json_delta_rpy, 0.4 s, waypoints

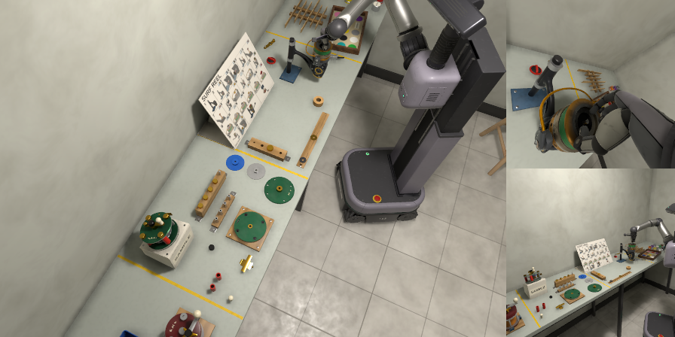R 436 -241 239, 0 0 -100, 4 -100 0, 16, tips 14 19 91, 14 58 91, 5 38 52, -9 37 47. Base. Camera 797 1096 1515, -2 -50 -87, -100 4 0

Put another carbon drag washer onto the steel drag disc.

{"arm": {"position": {"x": 0.1, "y": 0.2, "z": -0.3}, "rotation": {"roll": 0.2, "pitch": 0.2, "yaw": 0.2}, "grip": 0.30, "thumb": {"thumb_x": 0.1, "thumb_y": -5.8, "thumb_z": 1.0}, "index": {"index_x": -1.1, "index_y": 5.9, "index_z": 1.0}, "middle": {"middle_x": 0.0, "middle_y": 0.0, "middle_z": -0.1}, "ring": {"ring_x": 0.0, "ring_y": 0.1, "ring_z": 0.0}}}
